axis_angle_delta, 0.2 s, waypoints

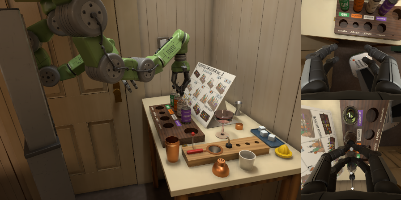R 570 -39 197, 0 1 -100, -92 38 0, 2, tips 18 -8 147, 18 10 147, -18 6 146, -18 -6 146. L 359 126 216, 40 -13 -91, -31 -95 0, 64, tips 18 40 146, 18 -40 146, -18 -39 146, -18 40 146. Base. Camera -66 -826 529, 46 81 -36, 85 -51 -7

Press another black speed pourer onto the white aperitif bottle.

right position: 0.0 0.0 -0.7; gripper: 0.0; thumb: 0.0 0.6 -0.3; index: 0.0 -0.9 -0.4; middle: 0.0 -0.6 -0.3; ring: 0.0 0.6 -0.3
left position: 0.0 0.0 0.0; gripper: 6.4; thumb: 0.0 0.0 0.0; index: 0.0 0.0 0.0; middle: 0.0 0.0 0.0; ring: 0.0 0.0 0.0
